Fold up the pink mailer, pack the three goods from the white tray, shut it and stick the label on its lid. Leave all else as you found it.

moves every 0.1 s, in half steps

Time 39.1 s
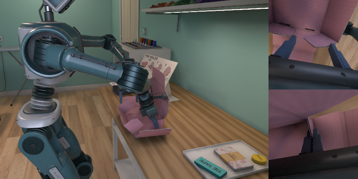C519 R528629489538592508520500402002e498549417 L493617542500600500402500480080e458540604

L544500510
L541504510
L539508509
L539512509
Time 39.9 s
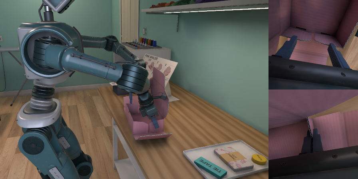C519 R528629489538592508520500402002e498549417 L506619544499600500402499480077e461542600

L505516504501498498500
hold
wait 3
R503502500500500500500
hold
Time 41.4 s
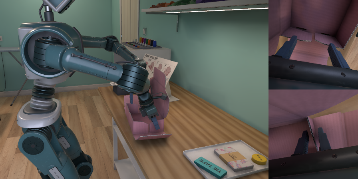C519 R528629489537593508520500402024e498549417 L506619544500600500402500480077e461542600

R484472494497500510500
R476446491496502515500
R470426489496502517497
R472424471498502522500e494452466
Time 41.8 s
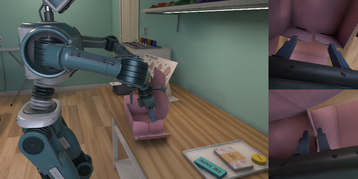C519 R522616487527596505520500402021e498543414 L506619544500600500402500480077e461542600

R475436448501500524495
R483462426504500524500
R493492411506498521495
R499508403509498518500
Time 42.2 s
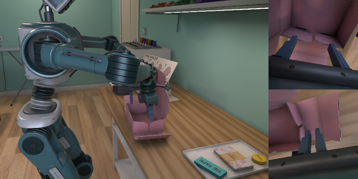C519 R519609470511599509520507402012e492537399 L506619544500600500402500480077e461542600

R499512401509500518497
R498512402509500518500e440494428
R499512403509498518500
R500534428510498513500
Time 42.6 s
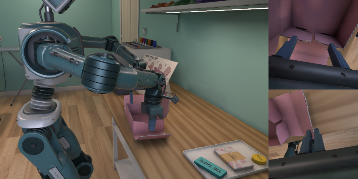C519 R518612449499599516519516403007e479537383 L506619544500600500402500480077e461542600

R499568460511500509500
R499582489511500506500
R499576504507500504505
R495526537509500502500
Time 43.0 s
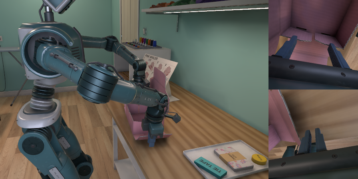C519 R517627448495597523518524405012e477543381 L506619544500600500402500480077e461542600

R489462576509500502512e523494522
R487434585e526478522
R489444566502500501515
R491460549500500500500
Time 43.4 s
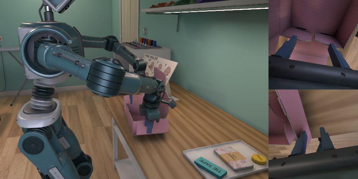C519 R515615463495596527518527406036e482541386 L506619544500600500402500480077e461542600

R492468548500500500513 L502516504
R491478549502500501500
R492490550504500501500
R492498550504500501500
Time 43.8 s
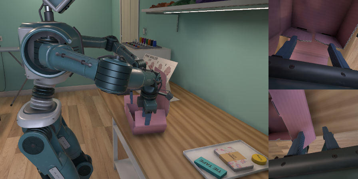C519 R513611473495596529518529406045e486540390 L506619544501600500402501480077e461542600

R492504550504500501500
R492512548504500501500
R493518541504500501500
R493524533504500501500
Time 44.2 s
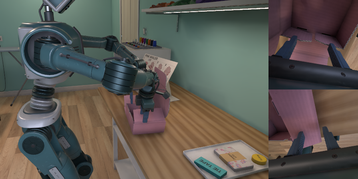C519 R511613482495595531518532407045e490542396 L506619544501600500402501480077e461542600

R496530527503498503497e512510520
R497532523499498502500
R498532519490500500500
R495532512481500505500
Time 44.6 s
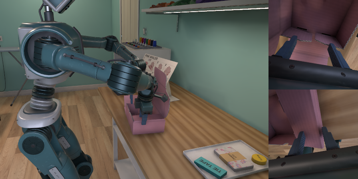C519 R510619487494596529518529406042e493544402 L506619544501600500402501480077e461542600

R492532504470498514496
R491534498463496519500
R492534494463496519496
R493542489468496520500
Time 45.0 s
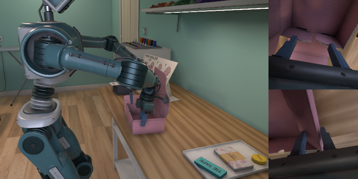C519 R509625487482598506517509402035e498545415 L506619544501600500402500480077e461542600

R491548485471494523495
R496534492481496520500
R498532490488498518485
R502524488494500513500
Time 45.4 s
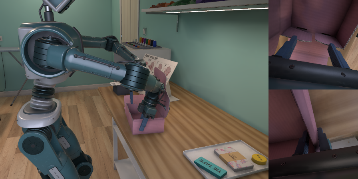C519 R508631486468595495519501402018e500550425 L506619544500600500402500480077e461542600

R501514486496500507478
R503508487
R502506491
R501504493504500501500
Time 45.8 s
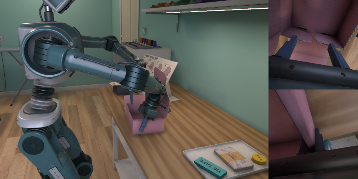C519 R508631485467594495519501402009e500551425 L506619544500600500402500480077e461542600

R501504493513500503500
R502504494509498502500
R502502494496498499500e504492508
R503502497494498501500
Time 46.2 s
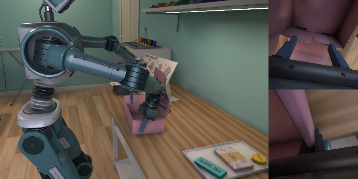C519 R508632485467594494519501402008e500551424 L507619544500600499402500480077e461542600

R501502498497500500500
hold
hold
R501504496498498506508
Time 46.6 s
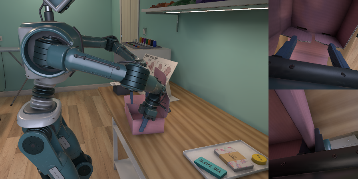C519 R508632485467594494518500402008e500550425 L507619544500600499402500480077e461542600

R499506494497498513500
R499508492495498522500
R499512489494498526500
R499518486495500522500
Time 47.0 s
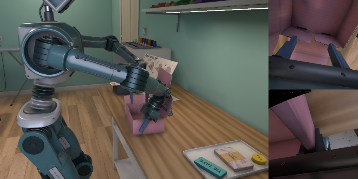C519 R508632485455589492519500402009e500553429 L507619544501600499402500480077e461542600

R497524485496500515500
hold
hold
hold
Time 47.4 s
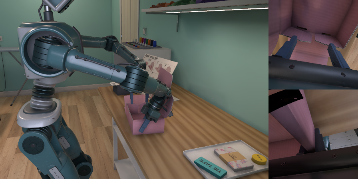C519 R507632485454588492519501402009e500554430 L507619544501600499402501480077e461542600

hold
R500532482495500512500
R499536479
R499538479
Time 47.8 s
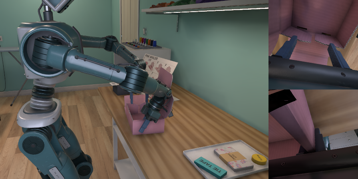C519 R508632485454588492519501402009e500554430 L507619544501600499402501479077e461542600

R499536479
hold
hold
R499540476
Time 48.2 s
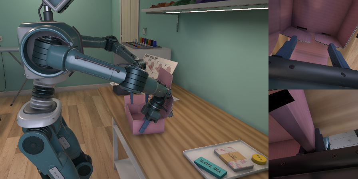C519 R508632485454588492519501402009e500554430 L507619544501600499402501479077e461542600

R500544474
R499544473
R499544473
hold
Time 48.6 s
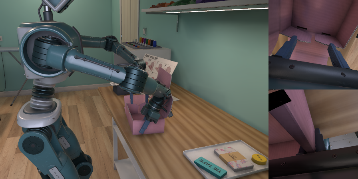C519 R508633485456590493520502402010e500554429 L506619544501600499402501479077e461542600

hold
hold
hold
hold
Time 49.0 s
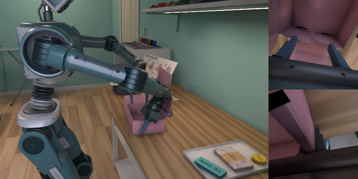C519 R508633485456590493520501402009e500554429 L506619544501600499402501479077e461542600

R498530480494500513500 L492490504503498503500
R499522486497500510500 L486464504502490501493
R497512495499502504500 L485444511499476502500
R497504500499502502500 L484442526497460503485
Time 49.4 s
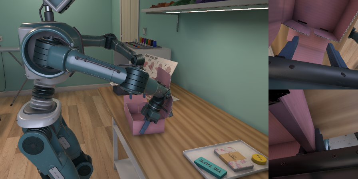C519 R508633484458590493520501402009e500554428 L503611546500600499406499467065e459539603

R497502503 L481464542495446503500
L481488552493438505485
L483502556492434506500e454494540
L485502555493434505485
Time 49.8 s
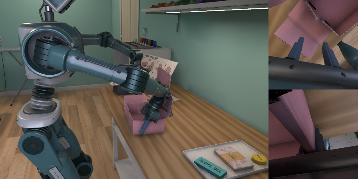C519 R508633485457590492520501402009e500554428 L500608557498600493431494428041e450537612

L483502556493434505500
L483502556492434504485
L483502556492434504500
L484502557493436505485
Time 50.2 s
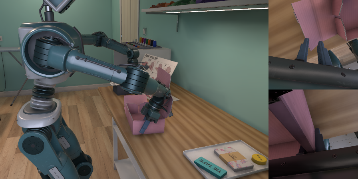C519 R508633485457590492520501402009e500554428 L496608567499599488467488406022e439537619

L485502555493436505500
L485510553492436504495
L488536537490450502500e462508515
Re502498504 L493564518489470501500e482516503
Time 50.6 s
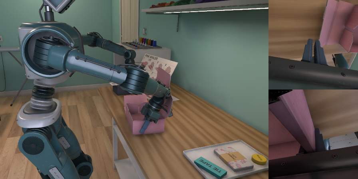C519 R508633485458590493519501402009e500554428 L493613578503598481513481403006e428538624

L497578503489486501500
L500572490490496500506
R497504500 L509528458491500498500
L513480431493500496512
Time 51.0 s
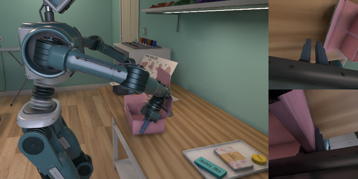C519 R508633485458590492519501402009e500553428 L494622573505596474517474405016e430544623

L514456429
L510460444499500502515
L511464452
L508470452498502499513e529486487
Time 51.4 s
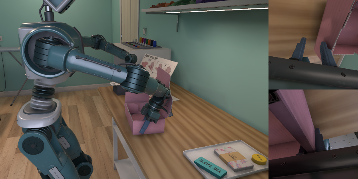C519 R508633484458590492520501402009e500553428 L496614561504596473517473405040e436542620

L509480451
L509492451496500499500
L509500451494500501500
L509506451494500501500
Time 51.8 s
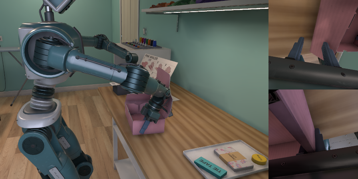C519 R508633484458590492520501402009e500553428 L498612550505595470516470406045e441541617

L508512455496500499500
L508520462496500499500
L505526468496500499500
L504530473496500499497
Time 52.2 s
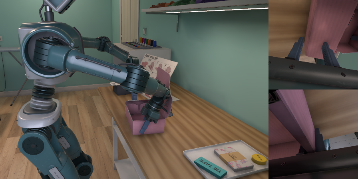C519 R508633484458591492520501402009e500553428 L500615542506594467516467407046e446544614

L504532480502500501500
L503532484512500505497
L498532490521502515500
R496502502501500506500 L493534496527502527497e558496449
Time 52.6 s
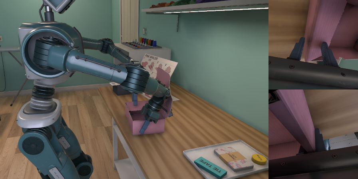C519 R508633484458591492520501402009e500553428 L500622539499597476518477404038e452547608

L490534502526502532500
L492532506524504530496
L490536510523506529500
L491534508517504527496
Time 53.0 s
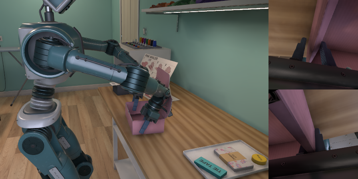C519 R508633485458591493520501402009e500553428 L498628539478597492518496402031e462548597

L495530506508502525500
L495530509502500520485
L497522510501500511500
L497510513502500504478
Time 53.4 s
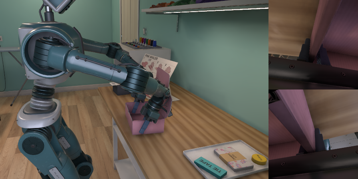C519 R508633485458591493519501402009e500553428 L498632540467594494517500402015e465552591

hold
L498502506
hold
L497502503500502500500
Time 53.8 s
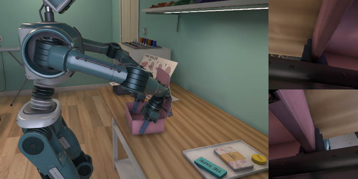C519 R508633485458590493519501402009e500553428 L497632541467594493518499402009e465552592

L499500504493502499500
L499500504486502499500
L500500503493502499500
L500500503503502500500
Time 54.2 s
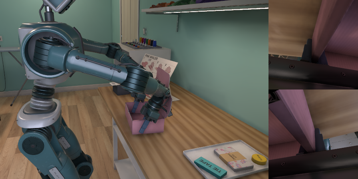C519 R508633485458590493520501402009e500553428 L497632541467594493518499402009e465552593

R501504496 L500500500503502500500
hold
hold
L499502504501502506508
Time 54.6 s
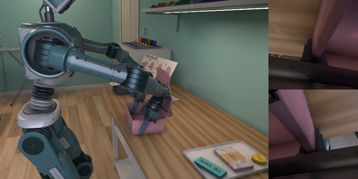C519 R508633485458590493520501402009e500553428 L497632541467594493518499402009e465552592

L498504506500502513500
L494508508498502522500
L492512509498502527500
L493516512498502524500
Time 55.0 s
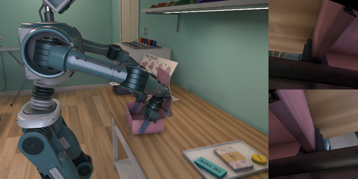C519 R508633485458590493519501402009e500553428 L497632541456589491518499402009e466554589

L491522514498502519500
L491524514
L491524514500500516500
hold
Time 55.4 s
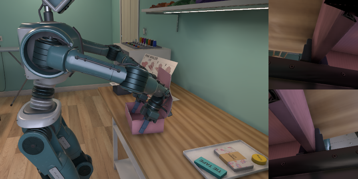C519 R508633485458591493519501402009e500553429 L497632541455589491517499401009e467555588

hold
hold
hold
L492528516
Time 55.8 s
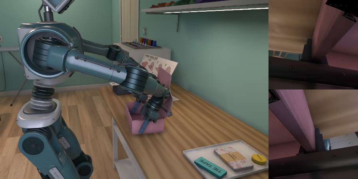C519 R508633485458590493519501402009e500553429 L497632541455589491517499401009e467555588

L492534519
L492534519
hold
hold
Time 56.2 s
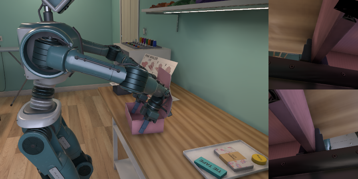C519 R507633485458591493519501402009e500553429 L497633541455589491516498401010e466555588

R503488497500498503504 L497504510501500508504e504494495
R500478500500500500500 L500480503500500503500e503478505
R501478498 L501476498500500500500e499484507
L500484497
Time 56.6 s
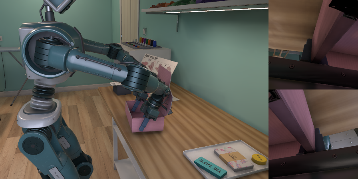C519 R507630485458590493518501402009e500552427 L497630541455589491516498401009e467552589

hold
hold
L500500500500500500500
hold
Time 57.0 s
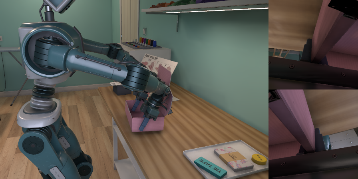C519 R507630485458590493518501402009e500551427 L497630541455589491517498401009e467552589

hold
hold
B501499503
B503497513
B505494527
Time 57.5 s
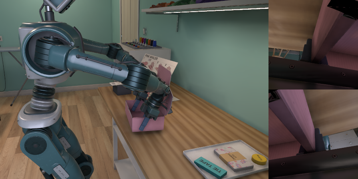C519 R508630486458590493520501402009e502551428 L497629542456589491518498402009e466552590

B508491541
B511489553
B513487562
R502500501501498498500 B515485569
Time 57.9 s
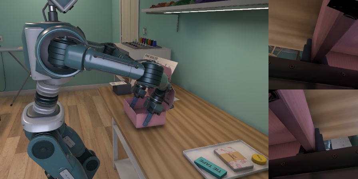C519 R513630499459590487534501406009e515551440 L494630553457589484532498405009e456552595

B516484574
L500500500 B516484575
B515484574
B514485569
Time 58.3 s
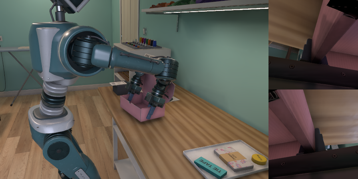C519 R517630519463590478554501416009e532551462 L487630567462589475552498415009e440552599

B513487562
R500500500501498498500 B511489552
B508492540
B505495526
